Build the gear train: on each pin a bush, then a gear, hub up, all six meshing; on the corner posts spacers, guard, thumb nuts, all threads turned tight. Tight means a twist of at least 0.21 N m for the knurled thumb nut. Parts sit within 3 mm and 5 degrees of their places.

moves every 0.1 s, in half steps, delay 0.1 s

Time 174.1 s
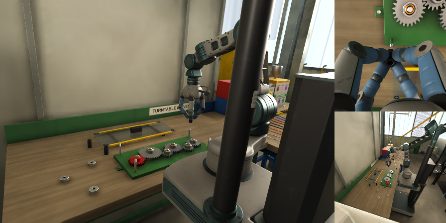C517 R535578489503600500402503517013t500484655i517500654m500515654r485500654e572482437

R500512500499500502500
R498526499
R500534500500500503500
R497536500500500503500
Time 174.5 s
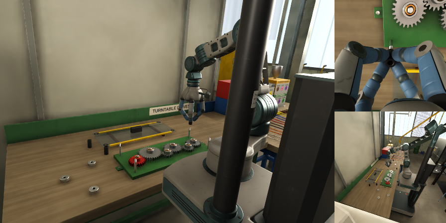C517 R534581489502600499401503517013t500484655i517500654m500515654r485500654e572483438

R500536500
R500538500
R500546500
R498554499
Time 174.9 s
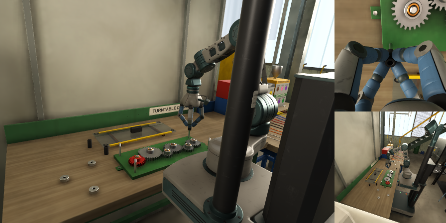C517 R534589489502600499401502517013t500484655i517500654m500515654r485500654e570484441

R500550500
R500538500
R500518500
R500506500
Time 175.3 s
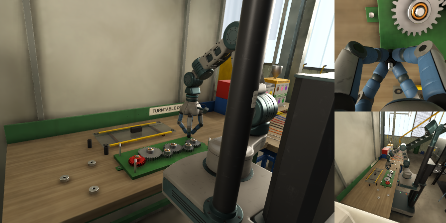C517 R534598489502600499401502517013t500484655i517500654m500515654r485500654e566486446

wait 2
Rt500503499i494500498m500495498r506500498
R500500500500498500500t500499500i499500500m500499500r500500501
R500498500t500498500i502500500m500502500r498500500
R500496500500502500500t500498500i502500500m500502500r498500500
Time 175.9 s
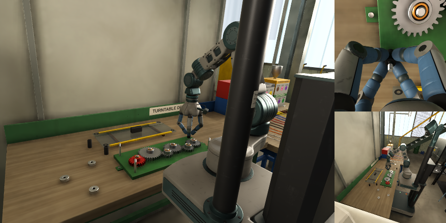C517 R534599489501600499401502516014t500483655i517500655m500516655r484500655e566486446

R500484500r498500499
R501468498t500499500m500501500
R512444496t500499500m500502500r498500500
R531428490t500494501i505500501m500507501r494500501
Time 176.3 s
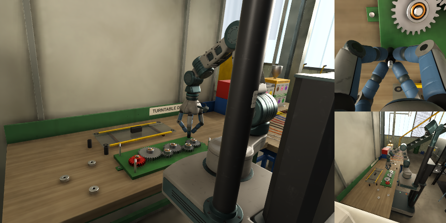C517 R534595489501600499402501517017t500481655i519500655m500518655r482500655e567485444

R562440478t500493502i506500502m500508502r493500502
R590464466499500502500i507500502m500507502r493500502
R605486462t500496502
R610496462t500498501m500503501r497500501
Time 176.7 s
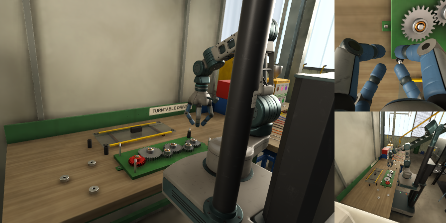C517 R546584485501600499402501517031t500475657i524500656m500525656r476500656e578482433

R608504461500500500500
R606508460
R600522463
R585534469
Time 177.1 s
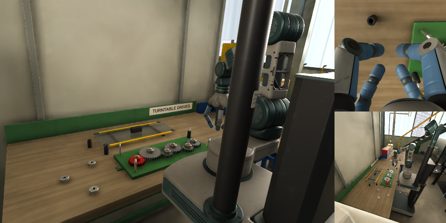C517 R568584477500600500401500517035t500473658i527500657m500527657r473500657e589480419

R555538480
R526532491e510506507
R508520499e507506507
Re502502501
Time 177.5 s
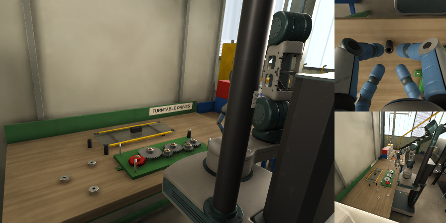C517 R581591473500600499401500517035t500473658i527500657m500527657r473500657e591481417

hold
hold
hold
R498510499t500505500i496500501m500496501r504500501
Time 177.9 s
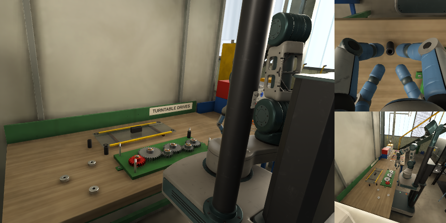C517 R581592473500600499402500517035t500473658i527500657m500527657r473500657e592481418

R498522499
R500534500502500501500i496500500m500496500r504500500
R502540501t500503499i497500499m500497499r503500499
R500536500t500501500i498500500m500498500r502500500
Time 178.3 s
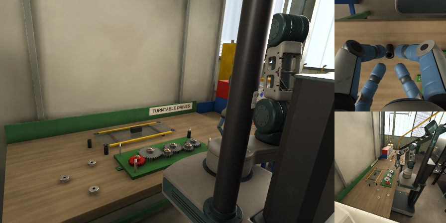C517 R581596473500600500401500517027t500478658i523500658m500524658r477500658e591482420

R499526502
R500514500r501500500
hold
hold
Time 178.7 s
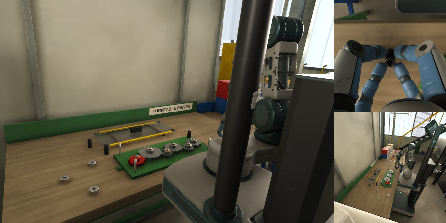C517 R581602473500600500402500517025t500478658i522500658m500522658r478500658e590483425

Rt500506500i494500500m500494500r505500500
hold
Rt500506500i494500500m500494500r505500500
Rt500506500i494500500m500494500r505500500
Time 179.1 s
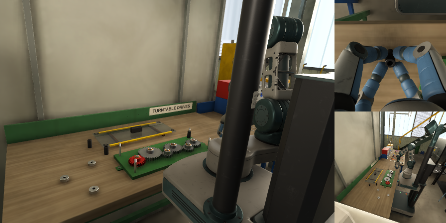C517 R581602472500600500402500517017t500482658i518500658m500519658r481500658e590483425

Rt500503498i496500498m500496498r503500498
Rt500507496i490500494m500489494r510500495
Rt500511493i483500490m500482489r517500490
Rt500512493i482500489m500480489r518500490
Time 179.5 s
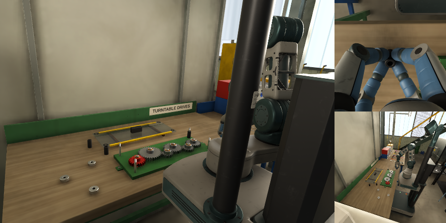C517 R581602472500600500402500517013t500485657i515500658m500517658r483500657e590483425

hold
hold
R500488500i483500491m500482490
R498472499
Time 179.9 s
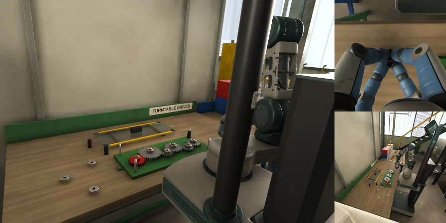C517 R581602472500600500402500517012t500485657i515500657m500516658r484500657e590483425

R498446499
R494426498
R475418490
R452422481
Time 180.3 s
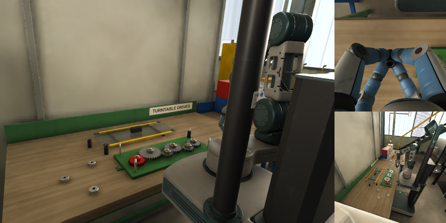C517 R580589472500600501402499517012t500485657i515500657m500516658r484500657e592481417

R427442471499500502500
R415464465
R412480462
R418488464
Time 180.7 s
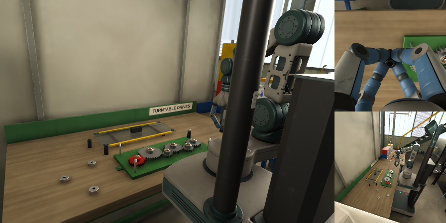C517 R566579466499600501402499517012t500485657i515500657m500516658r484500657e594481407

R438494473499500502500
R462498485e495496507
R483500493
hold
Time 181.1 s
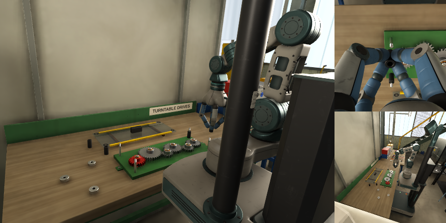C517 R555578461499600501402499518012t500485657i515500657m500516658r484500657e595481409

Rt500511495m499481489
R499500502
hold
R500506500
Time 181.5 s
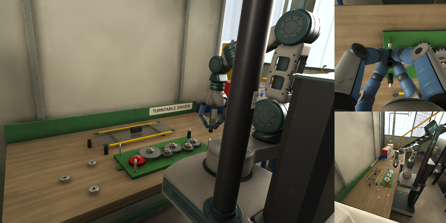C517 R554578461499600500402499518012t500485657i515500657m500516657r484500657e594481409

R499520502
R500530500500500503500
R500536500
R501536498
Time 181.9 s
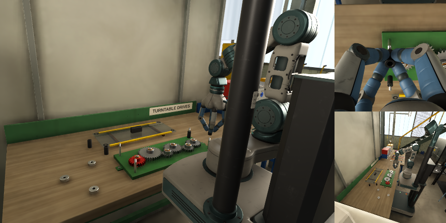C517 R554582461498600500402498518012t500485657i515500657m500516657r484500657e593481410

R500536500
R500542500e479502517
R500552500e472506522
R498554499
